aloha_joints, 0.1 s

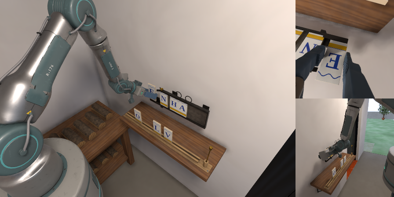R joints -24 51 114 27 -37 -8, 653 209 217, 76 5 -65, -6 100 1, 54. Torso joints 382. Camera 162 -441 840, 46 62 -64, 76 -64 -7
[-0.426, 0.894, 1.994, 0.472, -0.639, -0.140, 0.60, 0.382]

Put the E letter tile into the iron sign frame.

[-0.421, 0.929, 1.962, 0.463, -0.649, -0.139, 0.47, 0.382]
